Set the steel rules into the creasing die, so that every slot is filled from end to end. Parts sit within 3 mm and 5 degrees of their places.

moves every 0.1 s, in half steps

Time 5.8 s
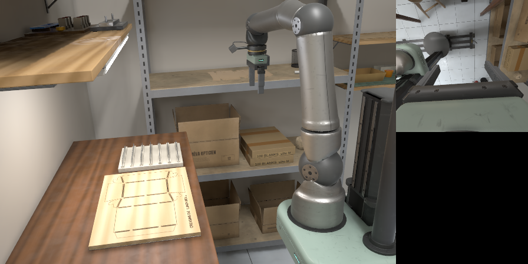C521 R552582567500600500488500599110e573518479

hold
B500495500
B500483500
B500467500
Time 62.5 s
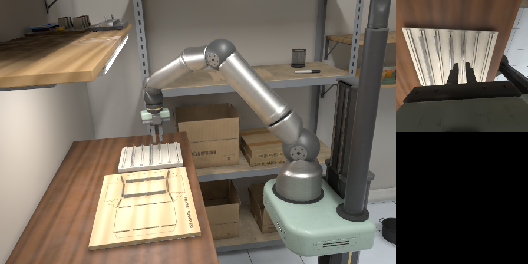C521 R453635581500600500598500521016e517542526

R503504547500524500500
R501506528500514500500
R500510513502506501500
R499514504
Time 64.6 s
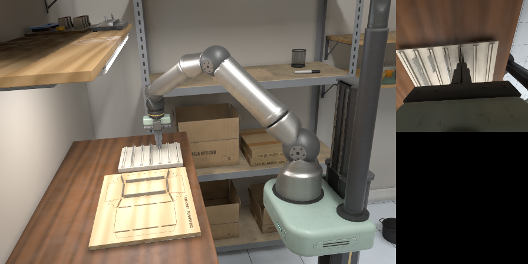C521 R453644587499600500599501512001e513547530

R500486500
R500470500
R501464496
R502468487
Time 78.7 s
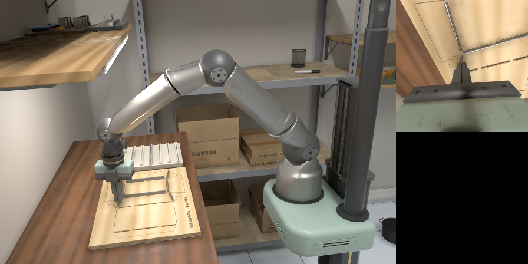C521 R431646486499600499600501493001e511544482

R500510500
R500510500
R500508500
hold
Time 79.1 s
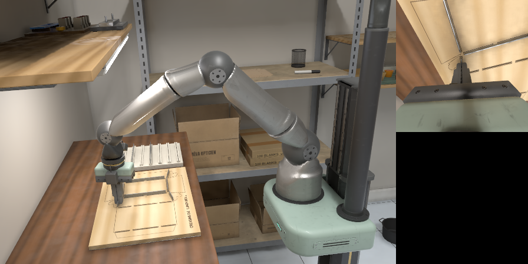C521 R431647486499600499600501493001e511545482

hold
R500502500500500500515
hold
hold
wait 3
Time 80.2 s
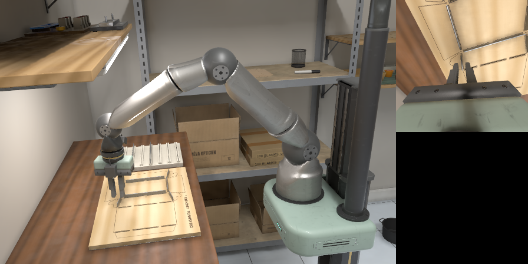C521 R431640486499600499600501493016e513542483

R499466532500498500500
R499476552500496500500
R497490578501496498500
R497498595501494498500e490502547
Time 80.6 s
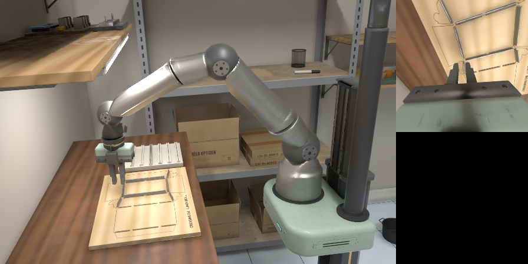C521 R430635497499600500600501496016e514541488

R497500602500494500500
R498500603500494500500
R498500603500494500500
R498502603500494500500
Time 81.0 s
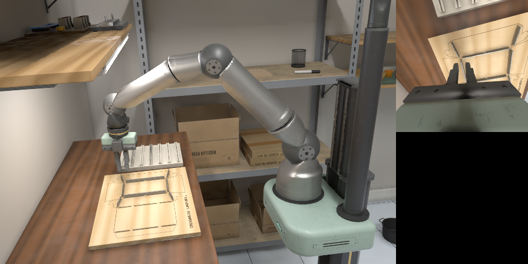C521 R430635520499600500600501501016e511542499

R496500604500494500500
R497500602501494498500
R498500603501494498500
R498500603500494500500
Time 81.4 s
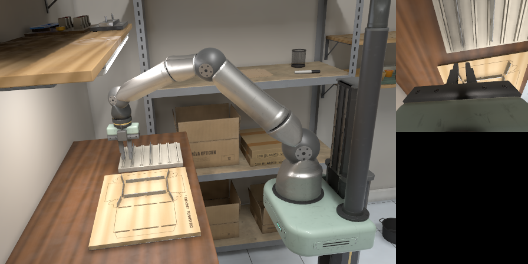C521 R429635543500600500600500505016e507547510

R497502602500494500500
R498502598500494500500
R497502585502494501500
R499502566502496501500
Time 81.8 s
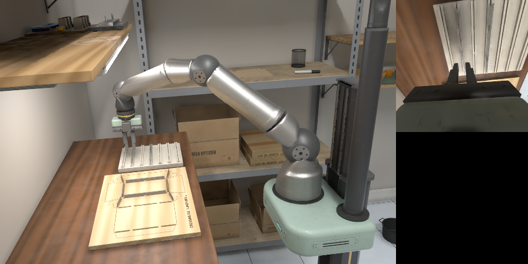C521 R428635564500600500599500510016e504553522

R498504543500498500500
R498506526500498500500
R499508512
R500512503
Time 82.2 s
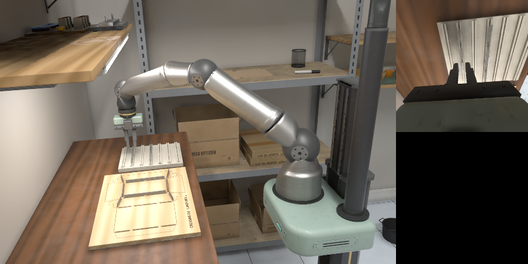C521 R427636571500600500599500512016e503557526

R500514500
R500512500
R501506498
hold
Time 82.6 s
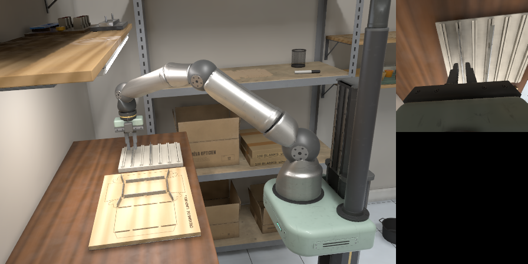C521 R428639571500600500599500512016e502557526

hold
hold
R500512500
R500524500
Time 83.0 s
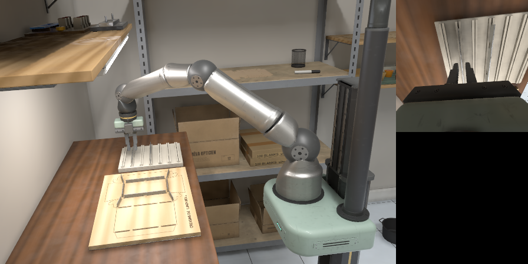C521 R428641571500600500599500511016e502558526

R500524500
R500514500
R500506500
hold
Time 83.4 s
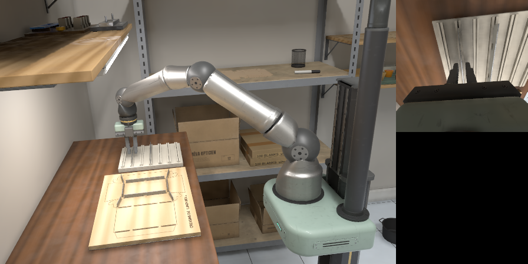C521 R428643571500600500599500512016e502559526

R500500500500500500484
hold
hold
hold
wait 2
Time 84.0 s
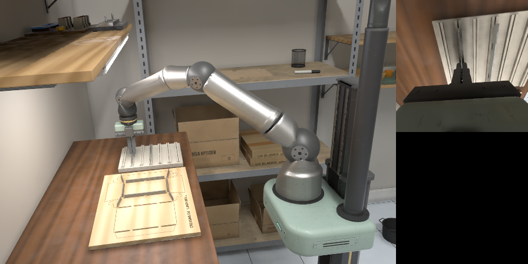C521 R428643571500600500599500512001e502559526

R500486500
R500472500
R502464494500498500500
R503466485500492500500
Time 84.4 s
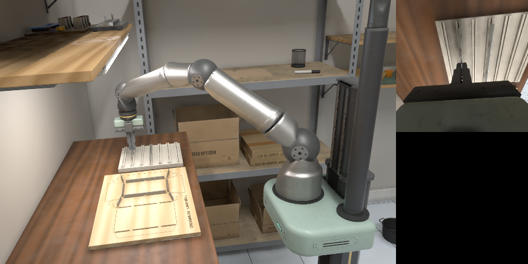C521 R428637570500600500599500513001e503557525

R508474466500482500500
R513484445500472500500
R521492421500460500500
R527496403500450500500
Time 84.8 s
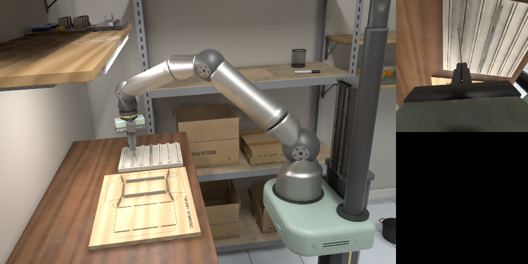C521 R432634556499600500593501538001e508548519

R528498391501446498500
R528500391500446497500
R528500394498446499500
R528498394500446500500
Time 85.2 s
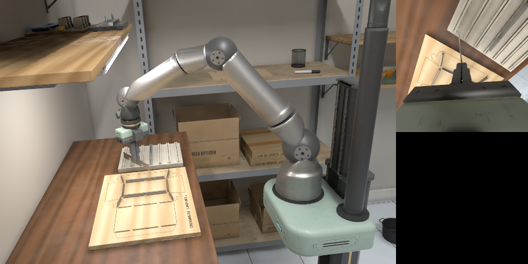C521 R438634532500600500569500572001e516538510

R528498391500444500500
R528500391498444499500
R528500394498446499500
R528500394500446500500
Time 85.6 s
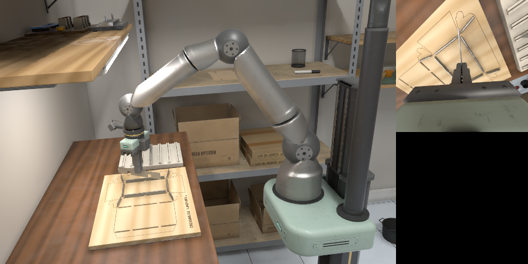C521 R445634508500600500532500595001e523532503

R528500391500446500500
R527500396500448500500
R523506412498456499500
R518514431498464499500
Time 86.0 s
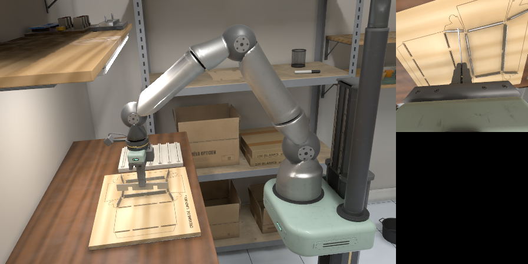C521 R451635487500600500496500600001e528530497

R512524454500476500500
R507528473500486500500
R504522488
R500514497
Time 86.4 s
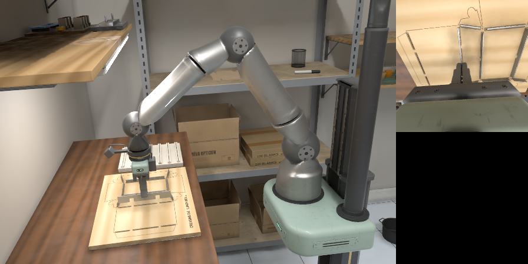C521 R452640482500600500486500599001e526531496

R500510500
R500508500
R500506500
R500504500
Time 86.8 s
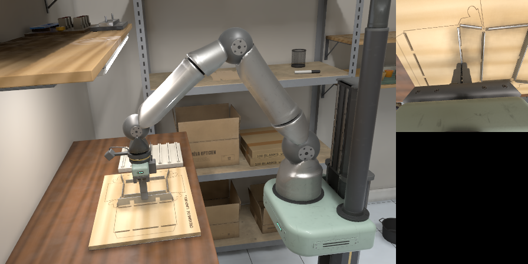C521 R452642482500600500486500599001e525531495

hold
R500502500
hold
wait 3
R502502501
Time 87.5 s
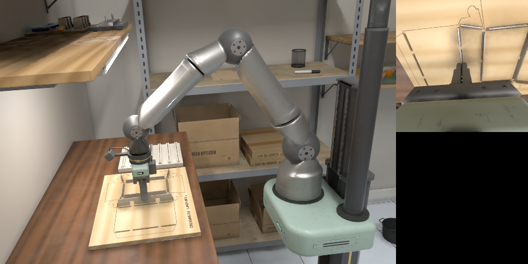C521 R452643482500600500486500599001e525531495

R502504501499500502500
hold
R500504500
R498508499
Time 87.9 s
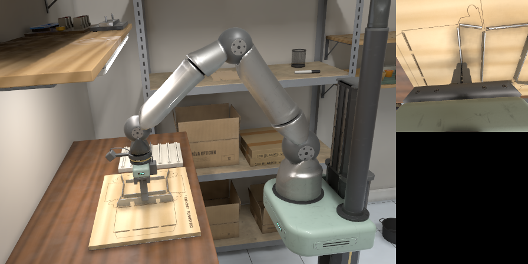C521 R453644482499600499486501599001e525531496

R500510500
R500510500
R500512500
R500512500
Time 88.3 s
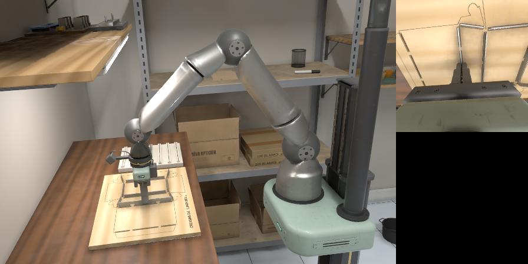C521 R452646482499600499486501599001e523532496

R500508500
hold
hold
R500500500502500501514
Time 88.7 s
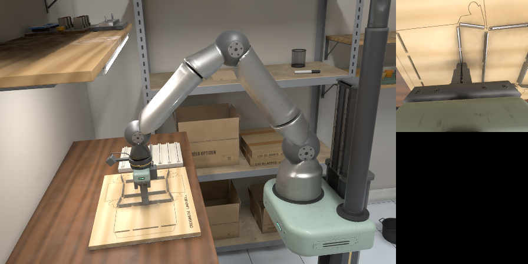C521 R453647482500600499486501599001e523533495

hold
hold
hold
hold
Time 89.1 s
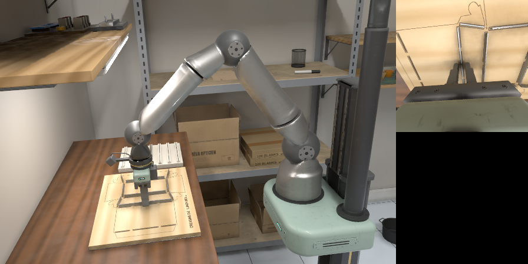C521 R453647482499600500486500599016e523533495

hold
R500480500
R500460500
R501454506500502500500
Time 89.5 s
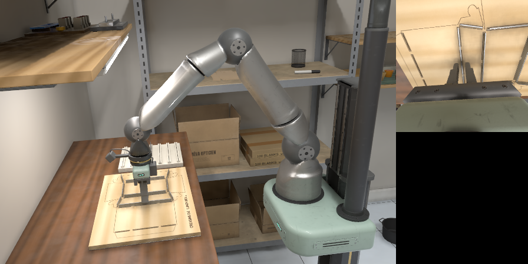C521 R453643482499600500486500599016e525531495

R499458514500508500500
R498468533498518499500
R497478555498528499500
R494490582500540500500
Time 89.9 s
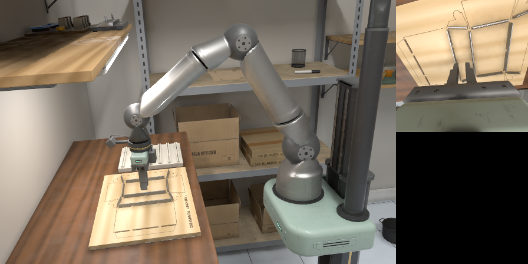C521 R452635489499600499500501600016e529529498

R494496600500550500500
R494500610500554500500
R494502610501554498500
R494502610501556498500
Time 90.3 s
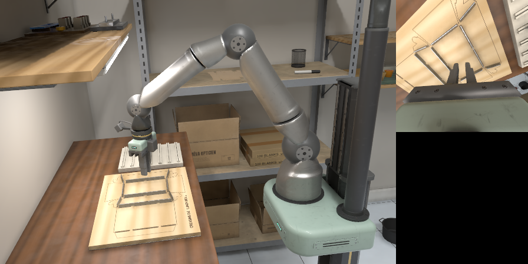C521 R450635513500600500539500592016e527530503

R492500611500556500500
R494500610500554500500
R494500610500554500500
R494500610500554500500
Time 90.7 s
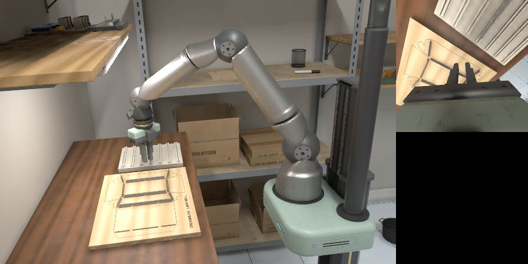C521 R448635537500600500574500568016e523533510

R494500610500554500500
R492500608502556501500
R494500605503554500500
R496502589500544500500
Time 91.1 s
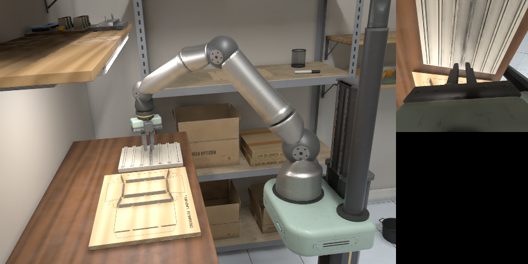C521 R447635561500600500595500531016e517539517

R495504571500534500500
R497504548500524500500
R498506526500514500500
R499510512
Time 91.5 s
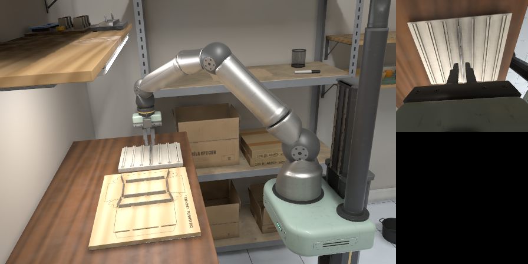C521 R446636573500600499599500512016e513544522

R499512504
R500512500502500501500
R501510498
R500506500
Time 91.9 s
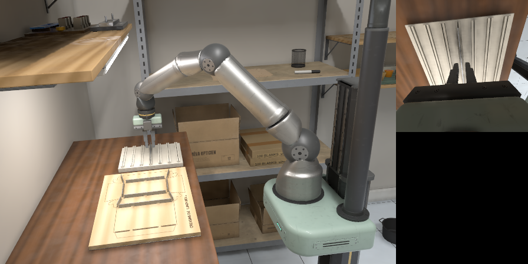C521 R446638573500600500599500511016e512545523

hold
hold
hold
R497512500
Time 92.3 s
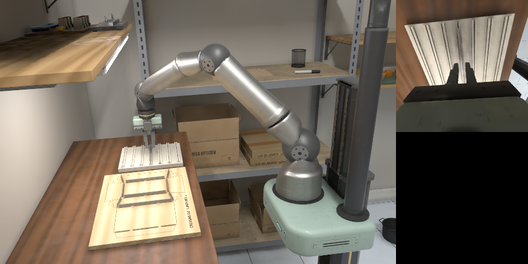C521 R446639573500600500599500512016e512545523

R496524502
R499524502
R500514500
R500506500
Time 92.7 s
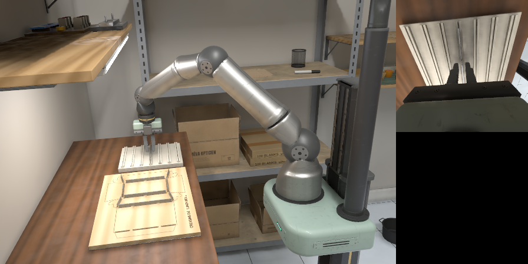C521 R445643573500600500599500512016e511547523

hold
hold
R500500500500500500484
hold
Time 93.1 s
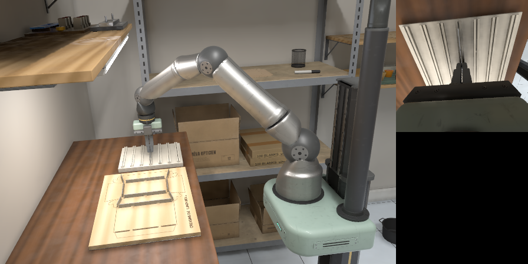C521 R445643573500600500599500512001e511547523

hold
hold
hold
hold
R500486500
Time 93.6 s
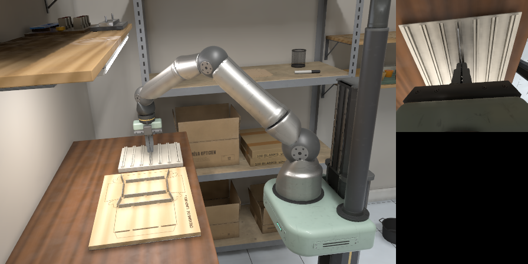C521 R445643573500600500599500512002e511547523

R498470499
R499464494500498500500
R501468486500494500500
R503476465500486500500
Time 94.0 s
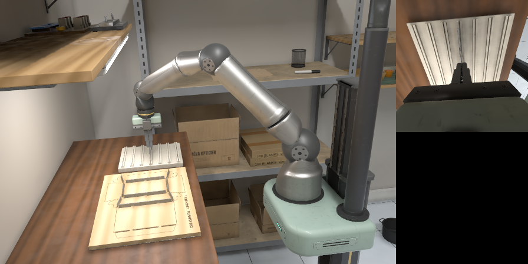C521 R445637572500600500599500514002e513544522

R506482442500478500500
R507492413500468500500e528466469
R508498392498460499500
R508498384498458499500
